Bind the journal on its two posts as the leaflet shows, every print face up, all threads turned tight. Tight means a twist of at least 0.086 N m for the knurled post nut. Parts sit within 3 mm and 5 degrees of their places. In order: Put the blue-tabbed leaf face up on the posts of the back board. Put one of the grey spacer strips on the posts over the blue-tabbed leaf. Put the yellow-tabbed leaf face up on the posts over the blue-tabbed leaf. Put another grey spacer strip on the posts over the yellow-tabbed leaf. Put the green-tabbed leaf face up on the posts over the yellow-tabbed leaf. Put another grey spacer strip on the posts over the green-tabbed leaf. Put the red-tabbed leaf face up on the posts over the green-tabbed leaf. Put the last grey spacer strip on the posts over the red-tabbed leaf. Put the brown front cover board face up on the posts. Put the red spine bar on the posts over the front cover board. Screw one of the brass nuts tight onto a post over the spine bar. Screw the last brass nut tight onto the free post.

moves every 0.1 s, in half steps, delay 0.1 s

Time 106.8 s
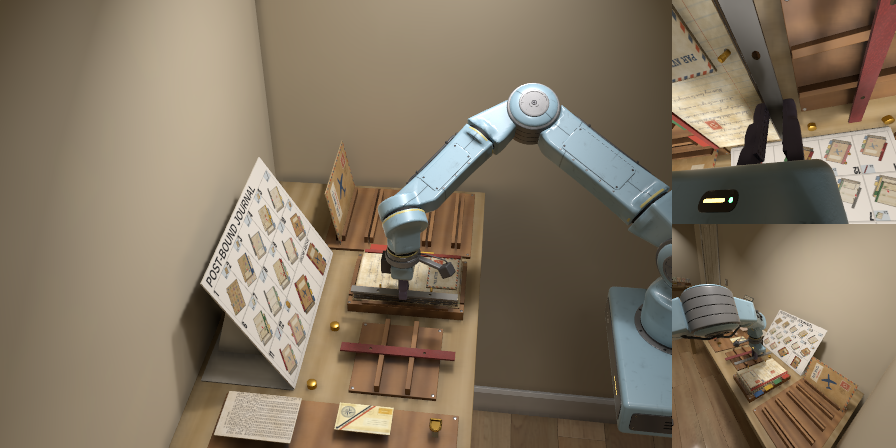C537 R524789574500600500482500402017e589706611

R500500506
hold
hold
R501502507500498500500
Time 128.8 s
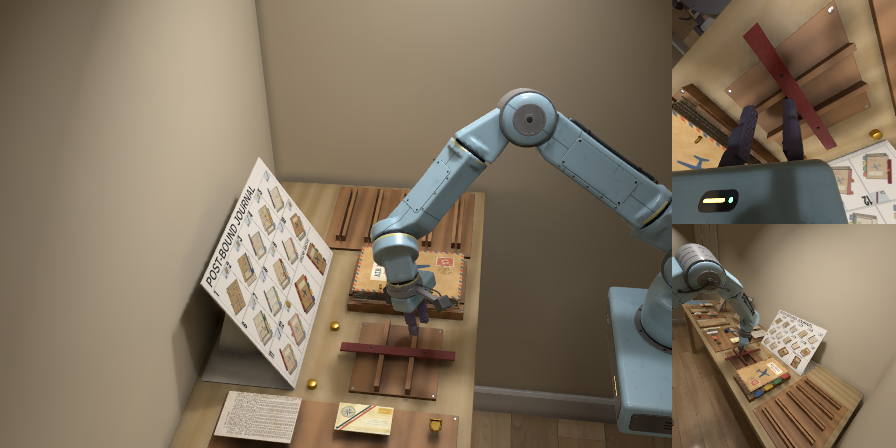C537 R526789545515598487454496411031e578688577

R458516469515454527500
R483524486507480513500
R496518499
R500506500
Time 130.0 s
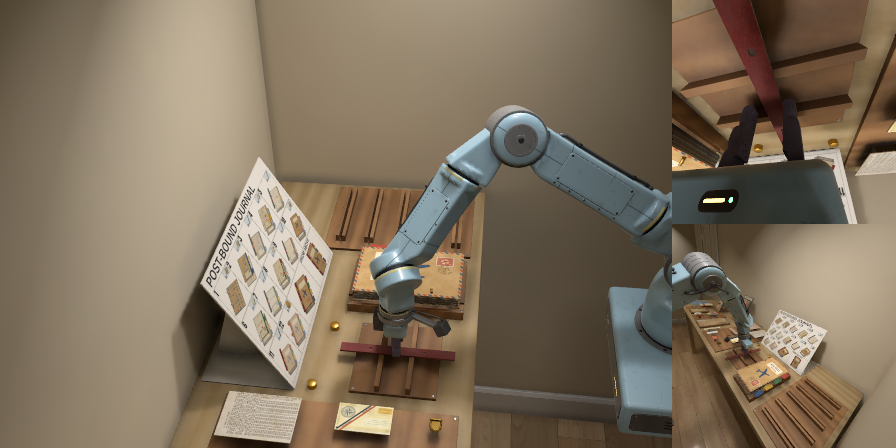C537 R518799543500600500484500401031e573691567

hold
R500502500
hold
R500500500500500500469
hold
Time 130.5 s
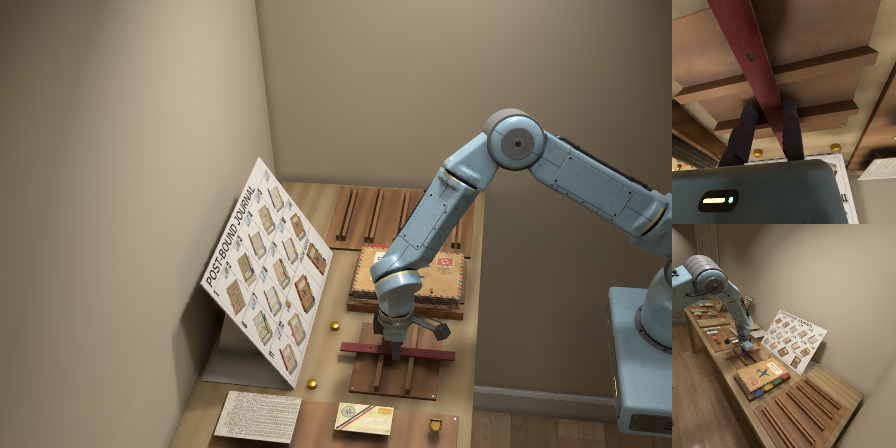C537 R518801543500600500484500401031e572693567

hold
hold
hold
hold
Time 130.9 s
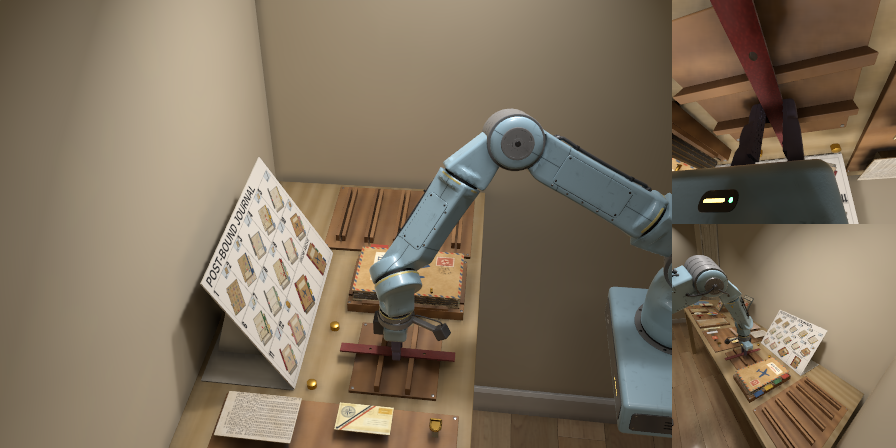C537 R518801543500600500484500401021e571693567

hold
hold
R500484500
R501466504
R504456521
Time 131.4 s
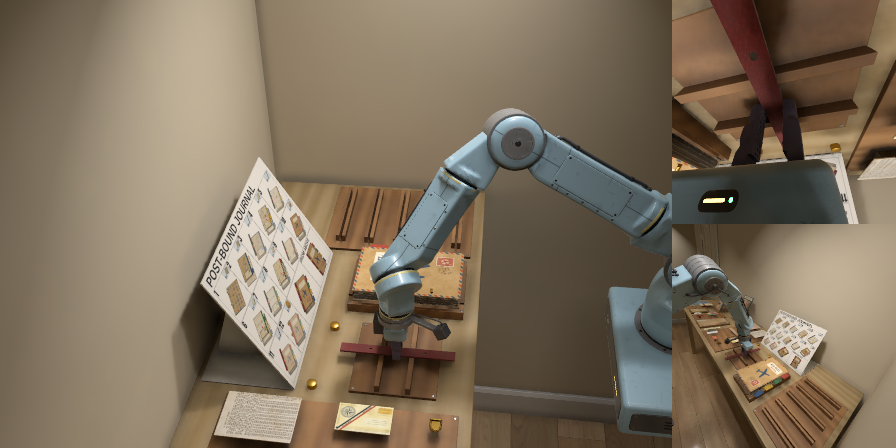C537 R518800543500600500484500401021e572692567

R507456541
R510464561500502500500e530478541
R511472576e531484548
R512484581e528490548
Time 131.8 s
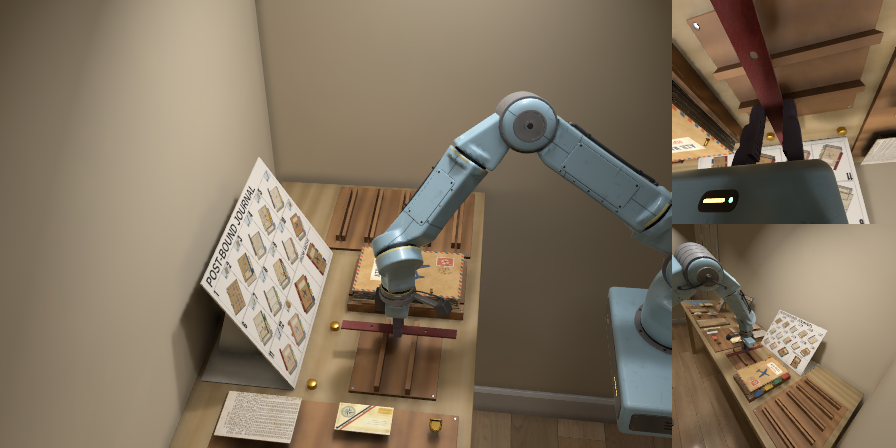C537 R520791551500600500483500401021e578686573

R514492579
R512498575
R510502564
R507504544
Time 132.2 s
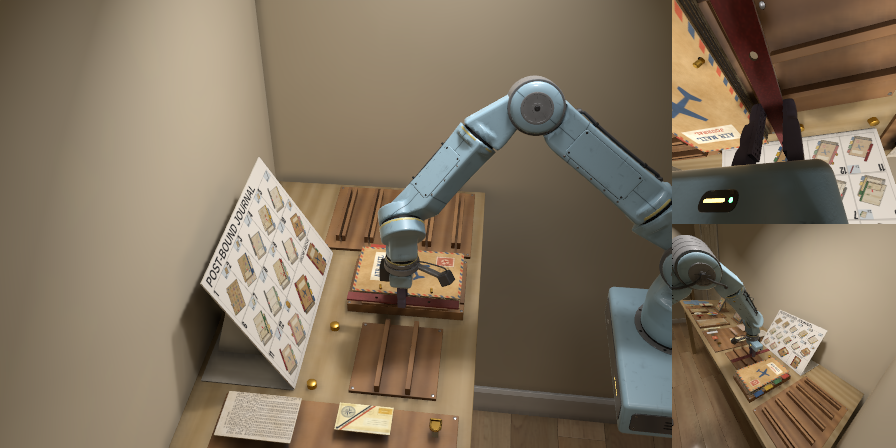C537 R523788568500600500483500401021e584685582

R506502528
R501500513
R500500503
hold
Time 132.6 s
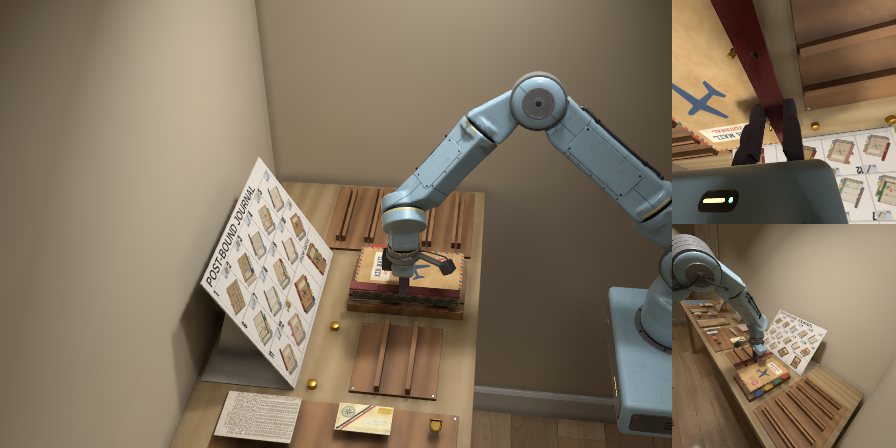C537 R524789575500600500483500401021e585685586

R500500500500502500500
hold
hold
R501502507
R504502516500498500500
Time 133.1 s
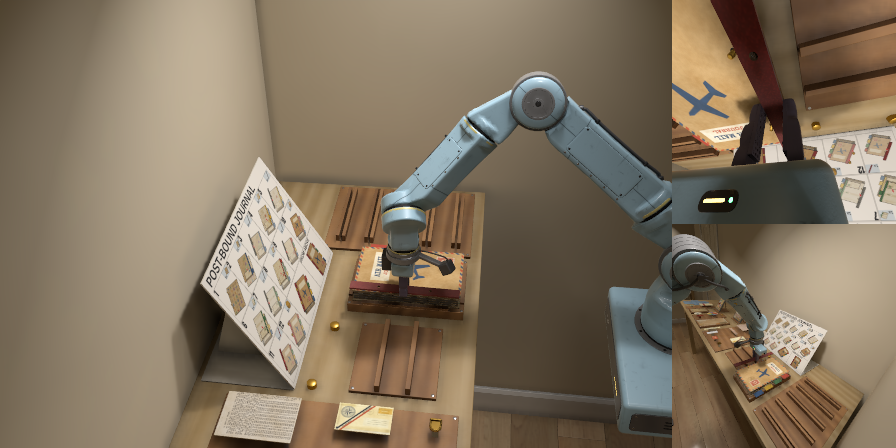C537 R524789575500600500482500402021e585685586

R504504524
R506508525500498500500
R503512517
R501516507
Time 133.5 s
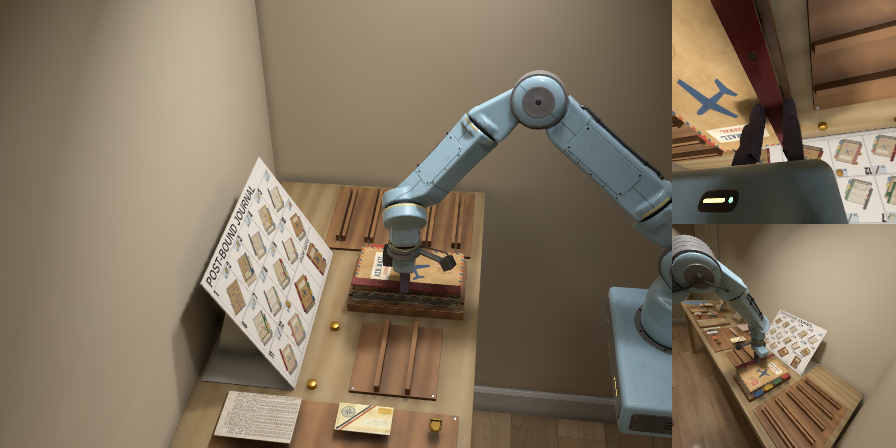C537 R525790580500600500484500401021e586686588

R501514501
R501512499
R500508500
R500506500
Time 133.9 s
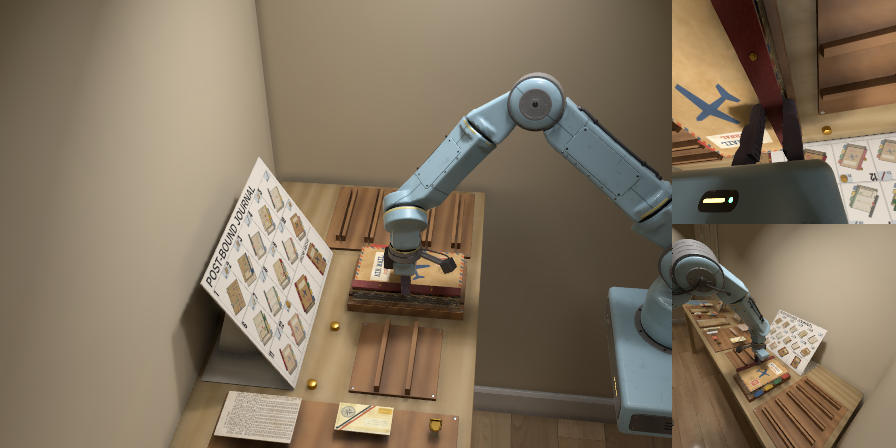C537 R525793581500600500484500401021e585687589

R500504500501500501500
hold
hold
R499498501500500503500
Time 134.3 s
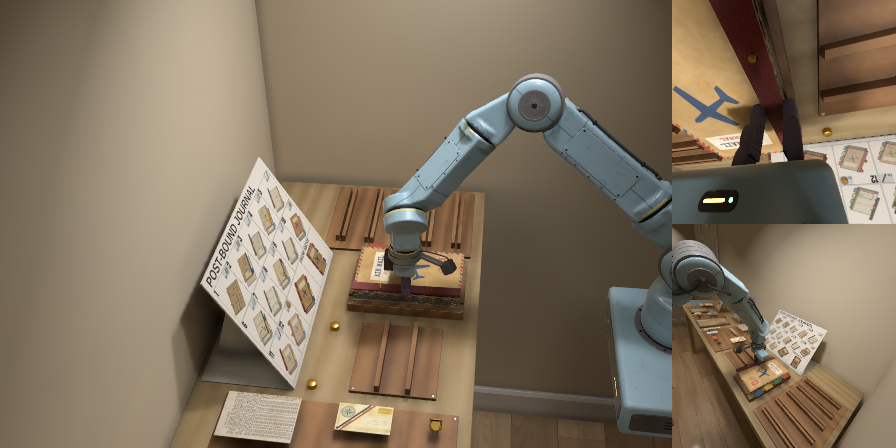C537 R525793580500600500484500401021e585687589

R499494501
R499494501500500503500
hold
R500504500
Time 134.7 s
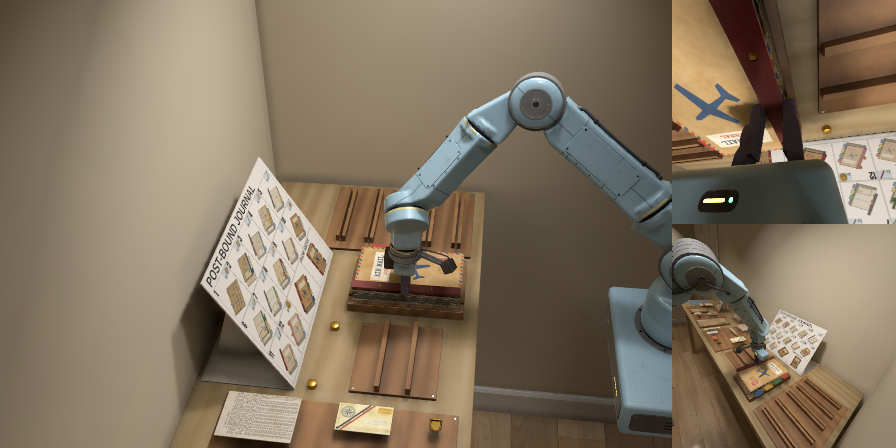C537 R525792581499600500484500401021e586687589

R500508500
R500506500
hold
R500500500
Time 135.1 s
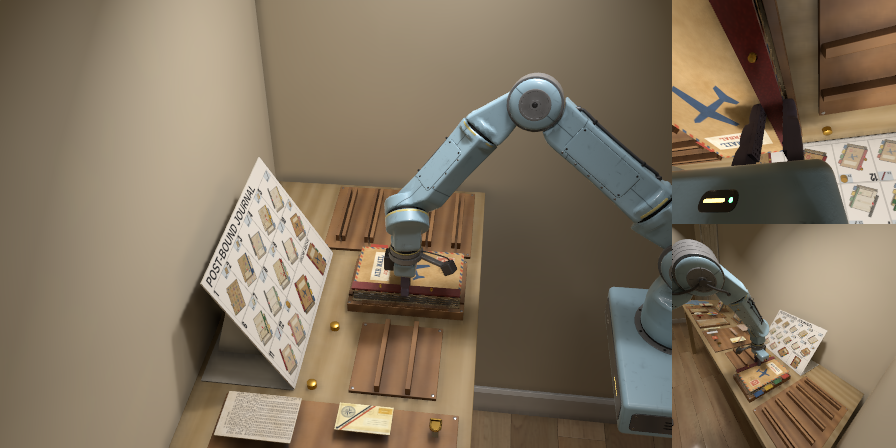C537 R525794581498600500484500401021e585687589

hold
R500500500500498500510
R500500500500498500509
R500500500500500500500
hold
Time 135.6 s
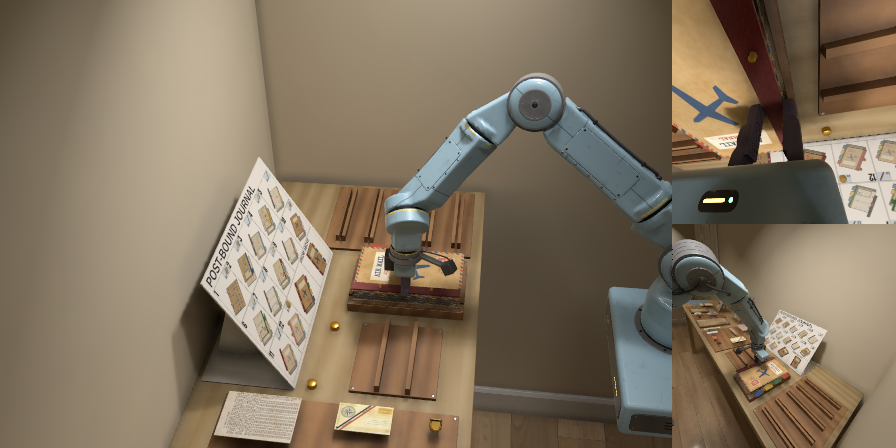C537 R525794581498600500485500401028e585687589

hold
hold
R500486500
R497472497500496500500
R486466491500474500500
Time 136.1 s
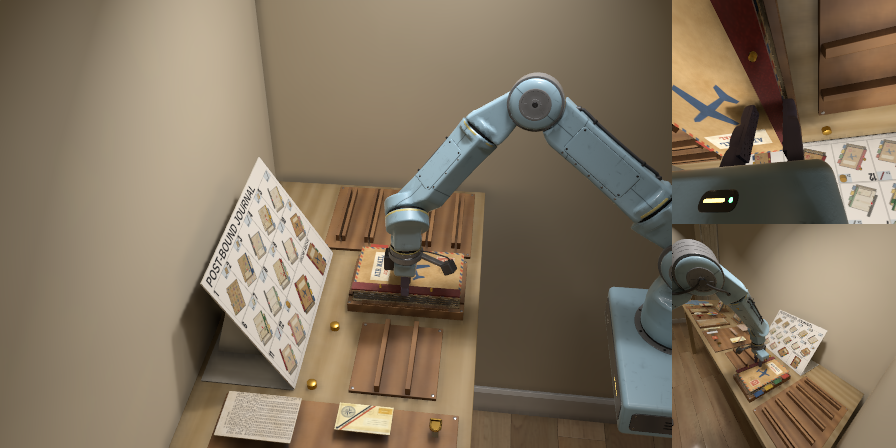C537 R525792581498600500484500401030e586687589

R472468489500446497500e500510514
R462480487500424497500e489530523
R456494487500412500500e479540518
R452500486500408500500
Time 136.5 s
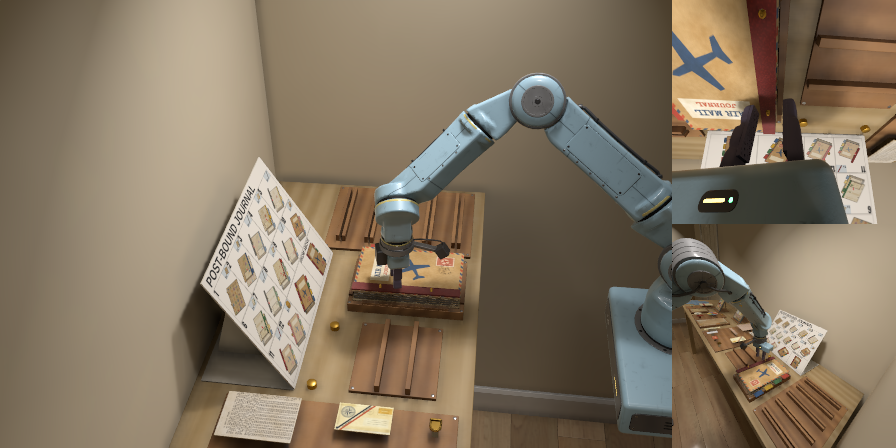C537 R520786579500600500521500402030e585688591

R452500488501408501500
R453502490501410501500
R453504490500410500500
R452506491499412501500
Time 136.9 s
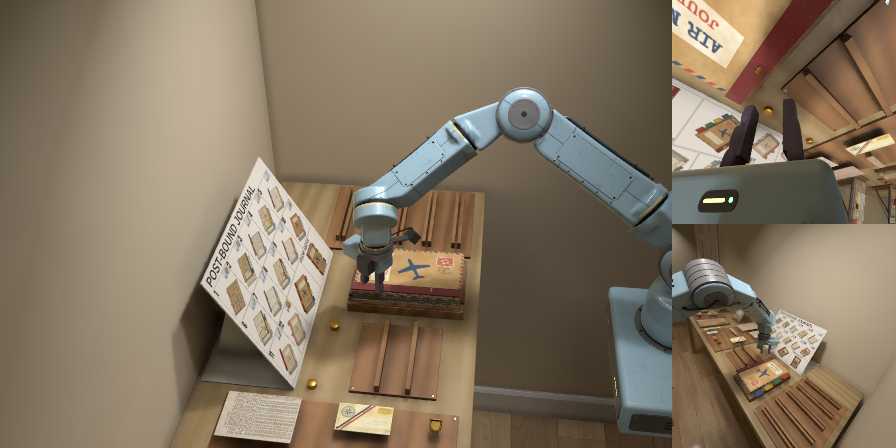C537 R508786576500600500583500445030e578699591

R451514493500412503500
R451524493501414501500e468556490
R451534490500416500500
R453542493499420501500
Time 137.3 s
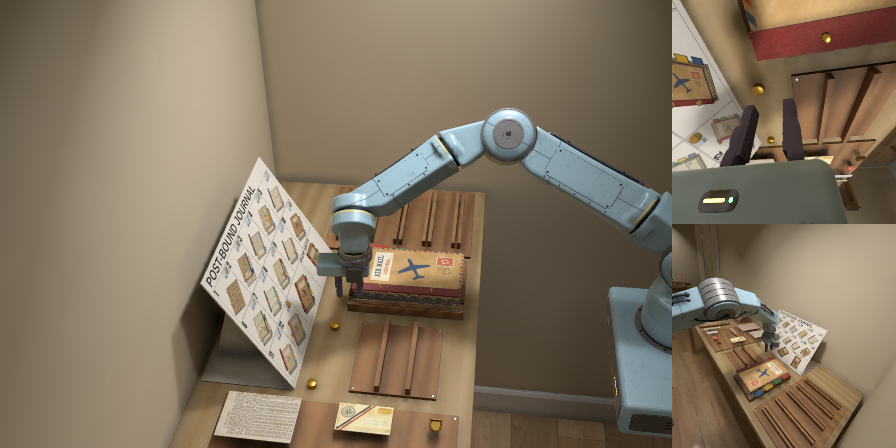C537 R498789574500600500600500500030e572708589

R463538494500436503500
R480522497501468501500
R494506500500490500500
hold
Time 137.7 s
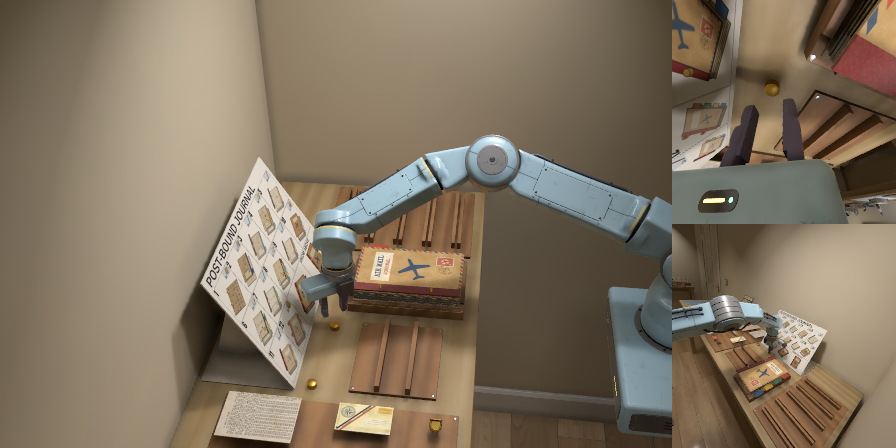C537 R491796573500600500590500543030e566718586

hold
R499512499
R497524497
R499538496
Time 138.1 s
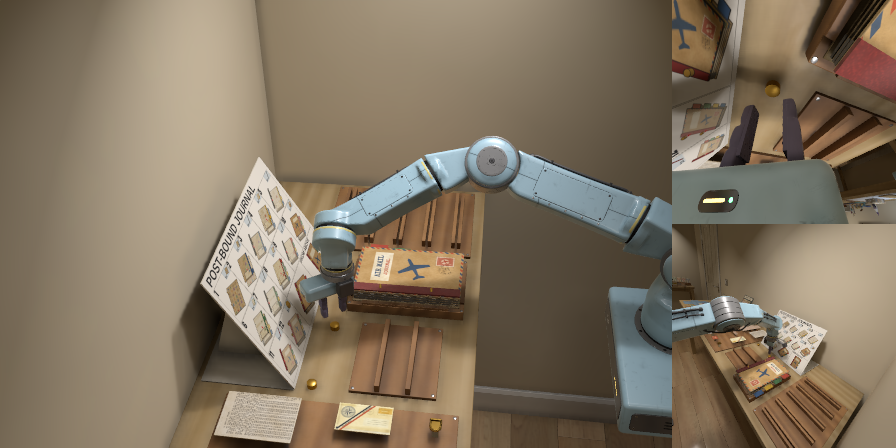C537 R490798573500600500590500544030e566720585

R499542496
R497534497
R499524499
hold
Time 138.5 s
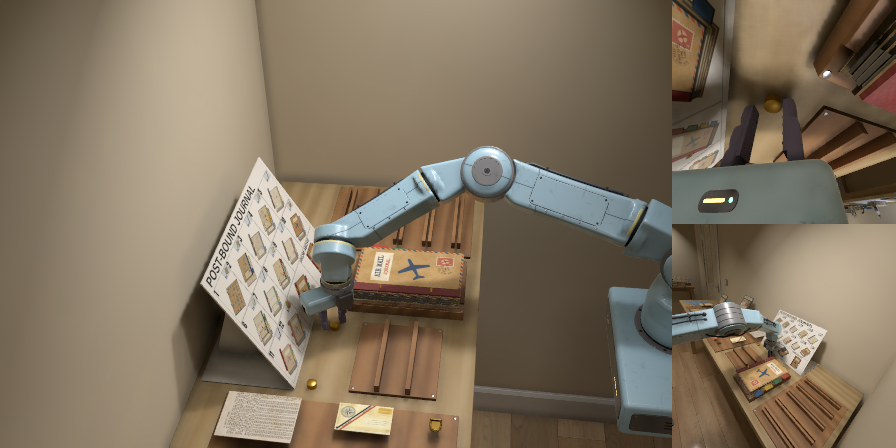C537 R490806572500600500590500544030e564725585

R500502500
R500500500501500501470
hold
hold
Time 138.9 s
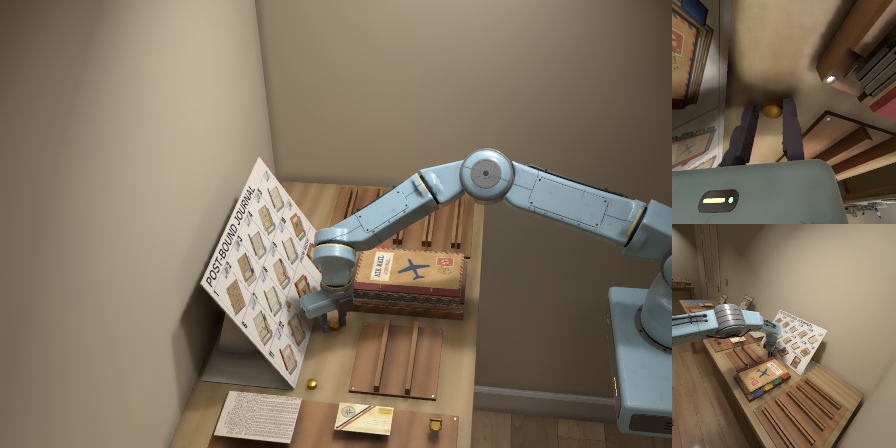C537 R490807572500600500590500544023e564725585

hold
hold
hold
hold
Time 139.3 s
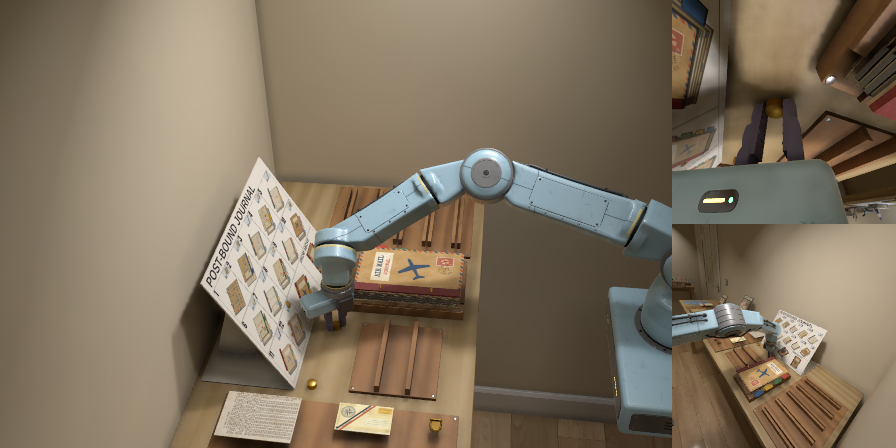C537 R490807572500600500590500544019e564725585

hold
R503478500
R510452501500496500500e515470516
R528434506500486500500e528446526
R548432512499476499500
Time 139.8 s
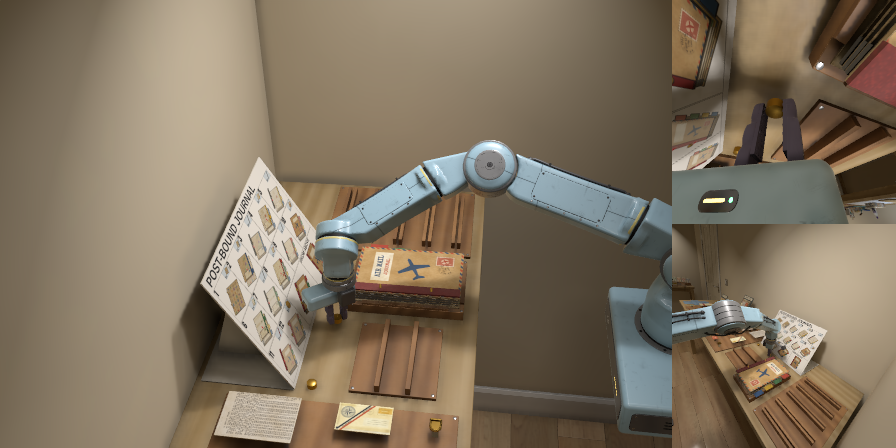C537 R492800572499600501589500546019e566721586

R564438513500468500500
R575452516500462500500
R582472517499456499500
R589488519499454499500
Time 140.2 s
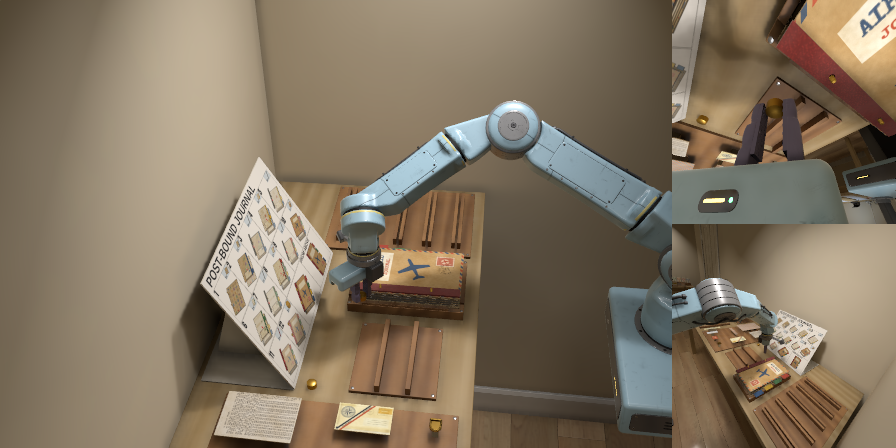C537 R506788575499600501574500568019e577706594

R592498519500452500500e562462551
R592502519500452500500e562468548
R592504519500452500500e562470543
R590504517500452500500
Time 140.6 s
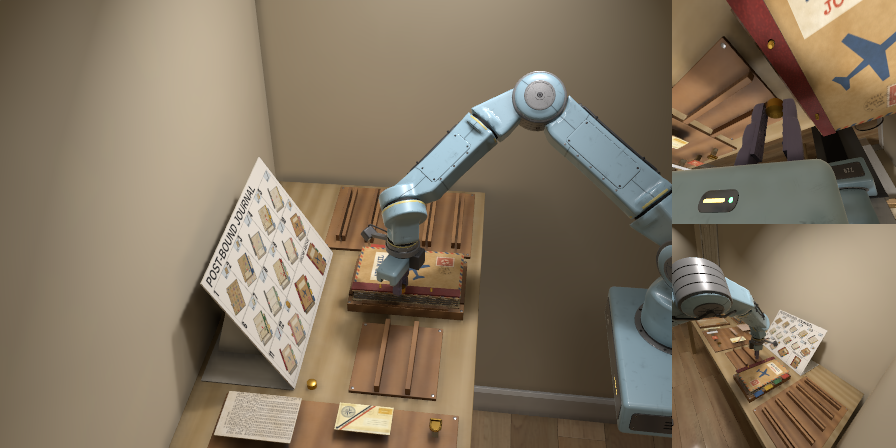C537 R526788579499600501545500589019e590696605

R581504516499458499500
R564504513499468499500
R535504507500482500500
R513502501
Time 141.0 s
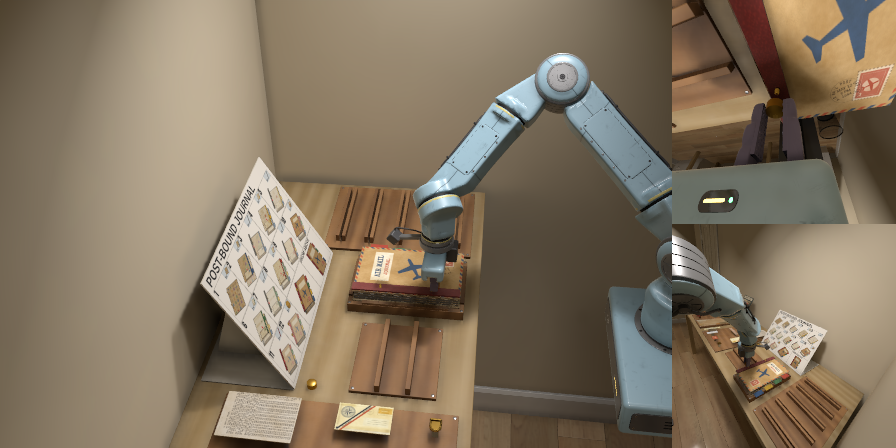C537 R542788582499600500518500598019e602691611

hold
hold
R494500503
R489502503
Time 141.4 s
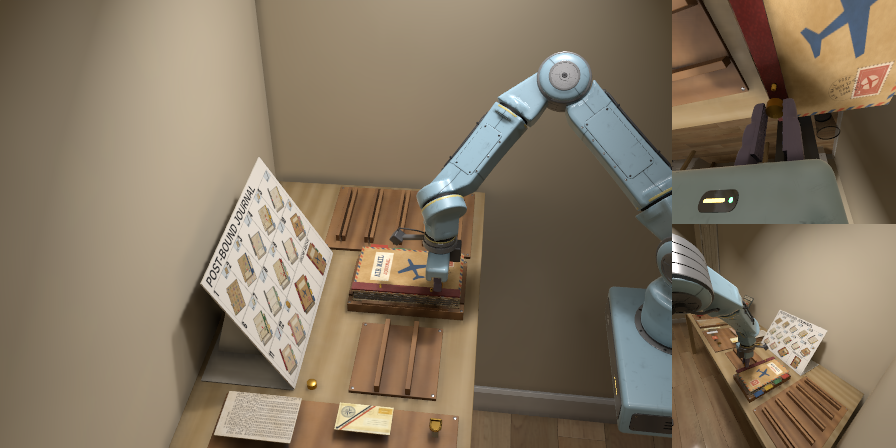C537 R543789582499600500517500599019e603690612

R484502504499500499500
R482504504
R486508503
R493510501
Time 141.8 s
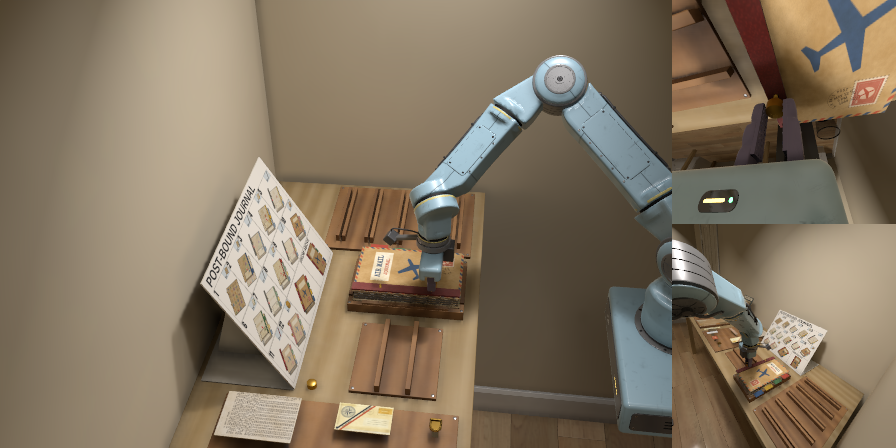C537 R539789583500600499517500599019e601692612

R499510501
R500510500
R500510500
R500510500501498499500
